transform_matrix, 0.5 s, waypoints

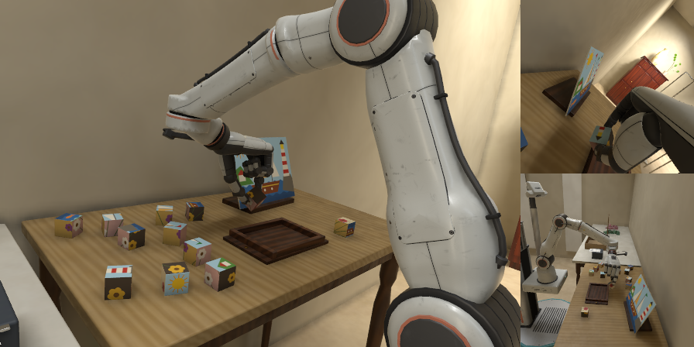R 616 -207 103, -7 -37 -92, 14 -92 36, 19, tips 22 39 176, 21 95 177, 9 64 89, -14 60 80, -31 59 72. Base. Camera -23 416 349, 69 -70 -21, -69 -71 11
matrix: 0.987 0.142 -0.070 0.616 0.106 -0.921 -0.374 -0.207 -0.118 0.361 -0.925 0.103; gripper: 0.019; thumb: 0.022 0.039 0.176; index: 0.021 0.095 0.177; middle: 0.009 0.064 0.089; ring: -0.014 0.060 0.080; little: -0.031 0.059 0.072
base: 0.000 0.000 0.000

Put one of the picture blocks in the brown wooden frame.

matrix: 0.983 -0.185 0.004 0.602 -0.171 -0.913 -0.371 -0.218 0.073 0.364 -0.929 0.104; gripper: 0.003; thumb: 0.023 0.060 0.170; index: 0.024 0.074 0.171; ring: -0.014 0.060 0.079; little: -0.030 0.059 0.073
base: 0.001 0.000 0.000
